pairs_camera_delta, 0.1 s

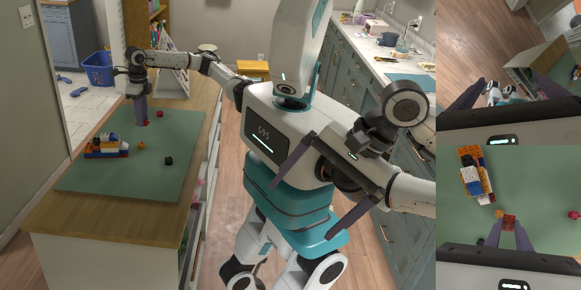R -294 -94 1347, -2 85 53, 24 -51 83, 31. L 162 119 663, -47 71 53, -72 -65 24, 128. Base. Camera 770, 4 -84 -53

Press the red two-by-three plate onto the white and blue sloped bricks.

R: position x=-41 y=+7 z=-29 rotation rx=+0.5 ry=-6.3 rz=-3.0 grip=-11 | L: position x=+0 y=+0 z=+0
